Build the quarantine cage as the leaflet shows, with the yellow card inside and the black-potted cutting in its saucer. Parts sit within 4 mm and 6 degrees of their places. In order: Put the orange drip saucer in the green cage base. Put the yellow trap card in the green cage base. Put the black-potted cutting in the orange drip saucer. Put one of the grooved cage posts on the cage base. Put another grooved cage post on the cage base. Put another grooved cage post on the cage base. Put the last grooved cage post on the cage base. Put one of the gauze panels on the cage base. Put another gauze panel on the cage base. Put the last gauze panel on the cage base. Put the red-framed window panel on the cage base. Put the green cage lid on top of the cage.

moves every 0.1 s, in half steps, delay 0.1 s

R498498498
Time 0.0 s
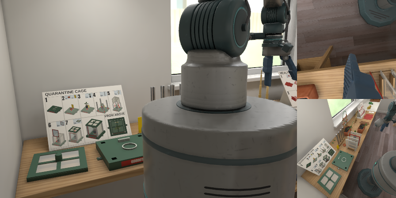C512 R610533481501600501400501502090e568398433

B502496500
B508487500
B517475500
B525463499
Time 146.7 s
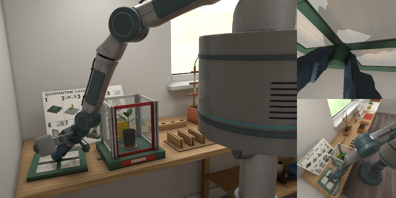C512 R394603489433570526463500407026e482475455

R502382496
R500374498
R502374498
R506374501
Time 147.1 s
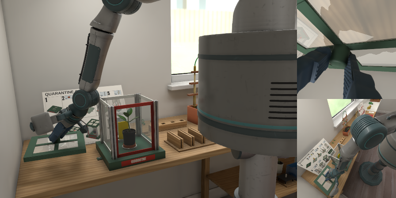C512 R394581489433570526463500407026e478451456

R512374503500498500500
R525376507
R541382511500498500500
R561394515500496500500
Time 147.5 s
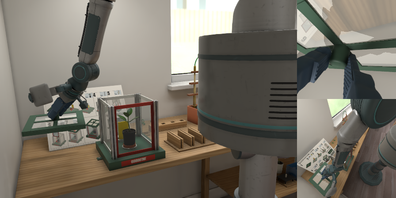C512 R396556490433570526464500407026e480426457

R576408521500494500500
R594428525500494500500
R605446529500494500500
R613466532500494500500
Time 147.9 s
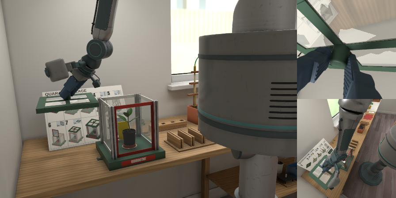C512 R410538494432570523468500405026e489406462

R615480532500494500500
R617490532
R617494532498496498500
R617496532
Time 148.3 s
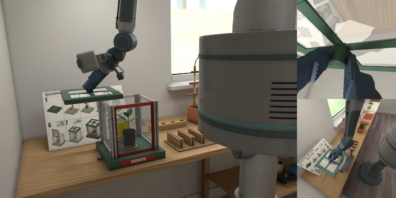C512 R433534501431569521472500404026e499398472

R619498532500498500500
R617498532
R607500529
R574514519
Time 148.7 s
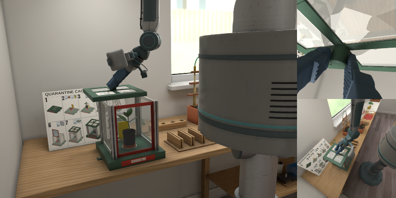C512 R456534508431569519473500404026e512395485

R537528509
R512524501
R502510498
hold
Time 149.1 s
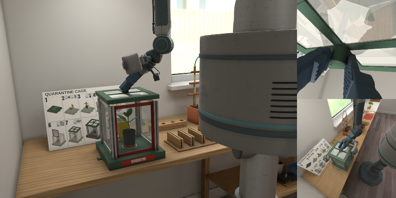C512 R466538512431570519473500404026e517399491

hold
hold
R502498498
R502504498498500500500
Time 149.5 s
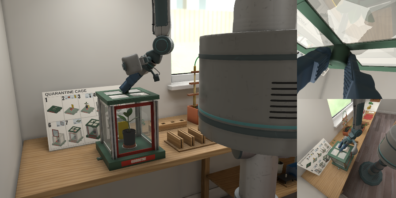C512 R466539512431570519473500404026e517399492

R502508498
R502508498
R502508498
R502508498
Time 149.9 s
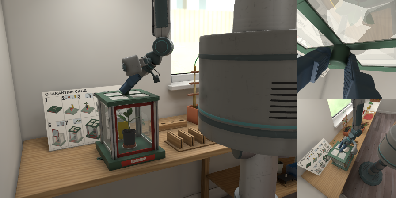C512 R466540512431570519473499404026e517401492

R502508498
R502506498
R502508498
R502508496
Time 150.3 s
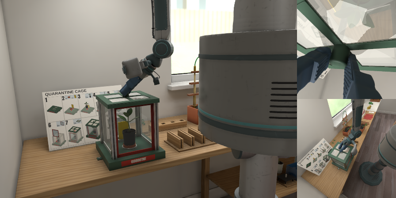C512 R466543512431570519473499404026e516403493

R502506496
hold
hold
R502500498500500500515
hold
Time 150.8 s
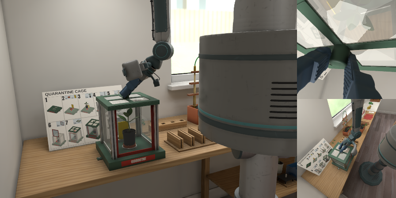C512 R466544512431570519473499404026e516404494

hold
hold
hold
hold
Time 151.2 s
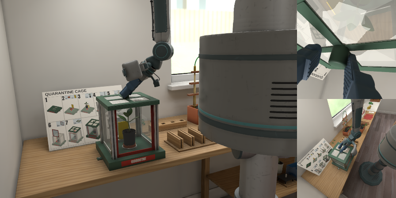C512 R466545512431570519473499404041e516405494

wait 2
R501496494
R503494490
R509486489
R522476488
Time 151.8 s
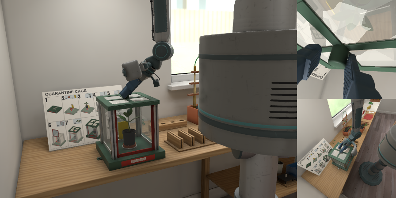C512 R466544511431570519473499404041e516405493

R538458486500498500500
R552446484
R560436483
R561436481
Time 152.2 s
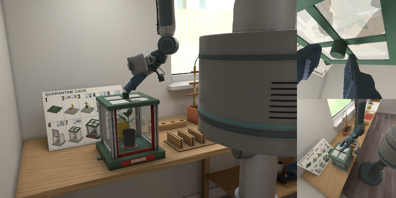C512 R473537509431570518474499403041e521397493

R551444482
R538460486
R521478492
hold
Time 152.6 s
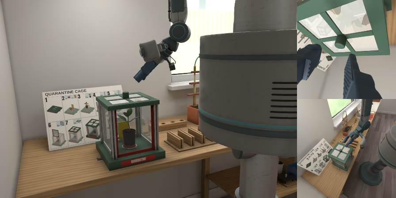C512 R483527506431570518474499403041e530387491

hold
hold
hold
hold
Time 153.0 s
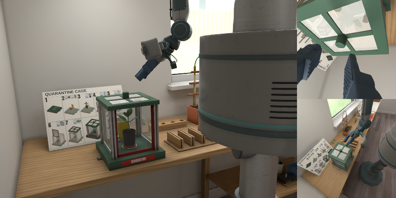C512 R484526506431570518474499403041e531386491

hold
hold
hold
hold
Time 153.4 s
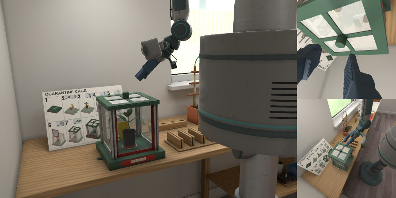C512 R484526506431570518474499403041e531386491

hold
hold
hold
hold
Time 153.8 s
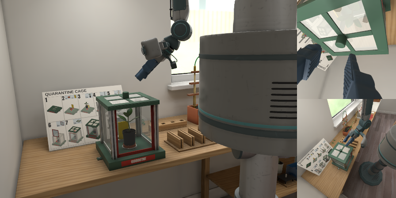C512 R484526506431570518474499403041e531386491

done
